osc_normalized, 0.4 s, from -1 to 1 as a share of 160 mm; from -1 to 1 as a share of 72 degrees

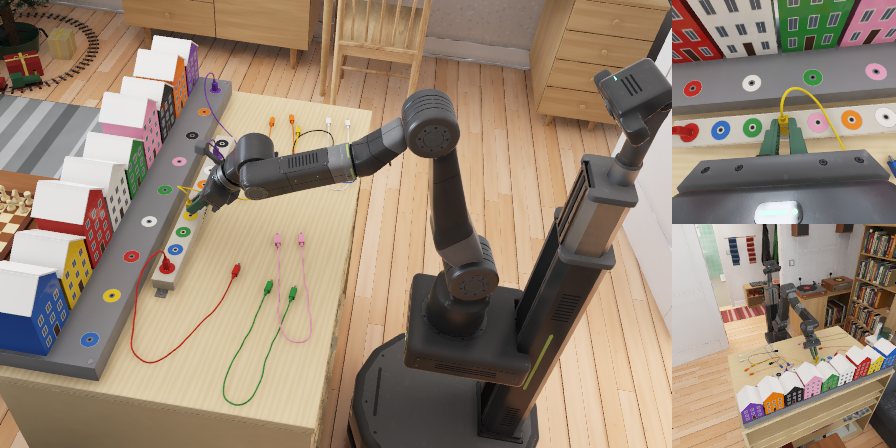R 703 30 929, 64 0 -77, 1 -100 0, 12. Base. Camera 299 1066 1962, 6 -71 -70, -99 -15 7

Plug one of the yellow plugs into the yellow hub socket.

[-0.002, -0.004, -0.097, 0.000, 0.000, 0.000, 1.00, 0.000, 0.000, 0.000]
